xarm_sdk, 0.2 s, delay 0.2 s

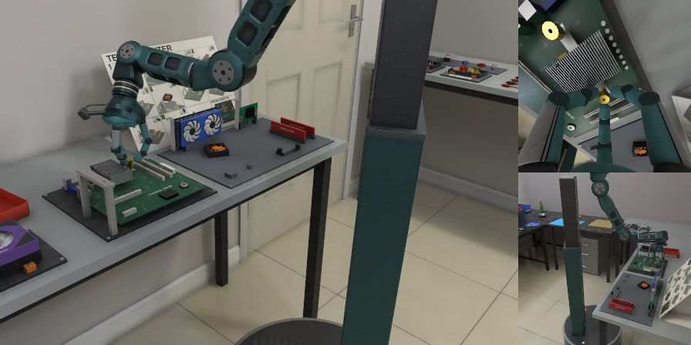R 503 1 65, 0 0 -100, -1 -100 0, 23, tips 0 -19 152, 18 10 152, -18 10 152. Base. Camera -83 1042 579, 21 -88 -43, -97 -25 2
arm.set_servo_cartesian([503.4, 1.0, 64.6, -179.9, -0.1, -0.5])
arm.set_gripper_position(133)
arm.move_thumb(0.0, -18.7, 151.8)
arm.move_index(17.7, 10.2, 152.5)
arm.move_middle(-17.7, 10.2, 152.1)
base.move(0.0, 0.0, 0.0)

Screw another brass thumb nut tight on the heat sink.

arm.set_servo_cartesian([502.5, 0.6, 64.1, -179.8, 0.1, 0.9])
arm.set_gripper_position(140)
arm.move_thumb(0.0, -20.8, 152.9)
arm.move_index(18.1, 9.9, 152.5)
arm.move_middle(-16.7, 10.2, 152.5)
